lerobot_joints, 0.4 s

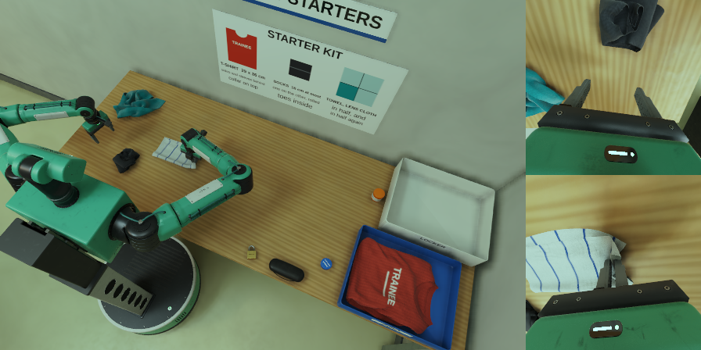R joints 80 31 -102 97 81 -69 68, 570 -97 833, 1 9 -100, 1 -100 -9, 8. L joints 75 69 -82 123 82 -88 -49, 463 325 943, 0 -1 -100, -97 23 0, 84. Torso joints 649. Base. Camera -120 -740 2303, 45 17 -88, 40 -92 3
{"right_j1.pos": 80.5, "right_j2.pos": 31.2, "right_j3.pos": -102.1, "right_j4.pos": 97.4, "right_j5.pos": 80.9, "right_j6.pos": -69.1, "right_j7.pos": 67.5, "right_grip.pos": 7, "left_j1.pos": 75.3, "left_j2.pos": 68.6, "left_j3.pos": -82.5, "left_j4.pos": 123.4, "left_j5.pos": 82.4, "left_j6.pos": -87.6, "left_j7.pos": -48.5, "left_grip.pos": 76, "t1.pos": 648.6, "forward.pos": 0.0, "left.pos": 0.0, "turn_left.pos": 0.0}

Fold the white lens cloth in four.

{"right_j1.pos": 80.1, "right_j2.pos": 31.3, "right_j3.pos": -101.9, "right_j4.pos": 97.4, "right_j5.pos": 80.9, "right_j6.pos": -68.5, "right_j7.pos": 67.3, "right_grip.pos": 2, "left_j1.pos": 75.3, "left_j2.pos": 68.6, "left_j3.pos": -82.5, "left_j4.pos": 123.3, "left_j5.pos": 82.4, "left_j6.pos": -87.6, "left_j7.pos": -48.6, "left_grip.pos": 76, "t1.pos": 648.4, "forward.pos": 0.0, "left.pos": 0.0, "turn_left.pos": 0.0}
